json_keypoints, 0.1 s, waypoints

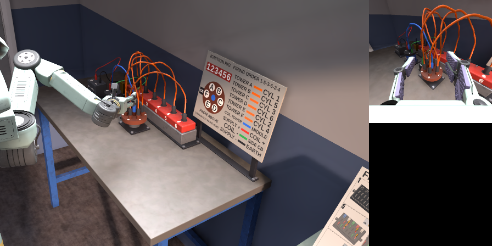R 671 191 214, 62 76 -19, 77 -63 1, 70. Base. Camera 126 -1114 909, 47 73 -50, 86 -51 7
{"arm": {"points": [595.8, 100.0, 236.9, 635.8, 219.7, 214.0, 705.7, 162.4, 215.0]}, "base": [0.0, 0.0, 0.000]}

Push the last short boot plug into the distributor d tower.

{"done": true}
